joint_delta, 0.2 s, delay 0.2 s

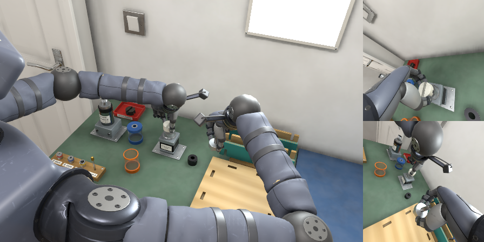R joints 68 60 -64 107 81 -62 1, 540 -219 200, 0 0 -100, 72 69 0, 33, tips 16 22 124, 24 71 125, 6 70 125, -10 43 56, -22 42 50. L joints 79 -1 -90 65 46 -101 112, 616 -11 125, 0 0 -100, -68 -74 0, 33, tips 15 -21 124, 24 -69 125, 5 -69 125, -10 -43 56, -22 -42 51. Torso joints 729. Base. Camera -116 -455 849, 68 37 -64, 49 -87 2

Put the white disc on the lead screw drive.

R500500500500500500500485t501524493i499488497m500488496r500499500l500500500 L499502498503497505497485t501482496i498509498m501508497r500500500l501501501 B500500500
